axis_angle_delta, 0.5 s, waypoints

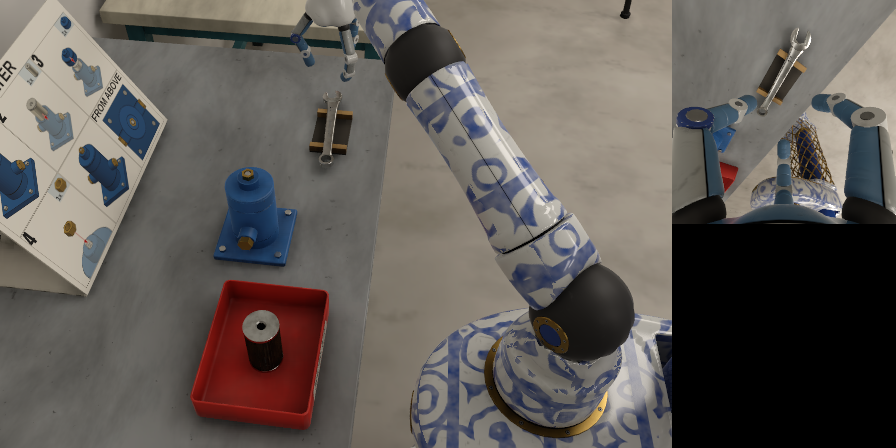R 408 -514 170, -1 -1 -100, -100 -5 1, 70, tips 0 -42 145, 38 21 145, -37 21 145. Base. Camera 281 442 861, 8 -64 -76, -99 -13 0

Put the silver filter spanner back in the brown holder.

position: 0.0 0.1 0.3; rotation: -0.56 -0.01 -0.83 0.4; gripper: 7.0; thumb: 0.0 0.1 0.0; index: 0.0 0.0 0.0; middle: 0.0 0.0 0.0
base: 0.0 0.0 0.0
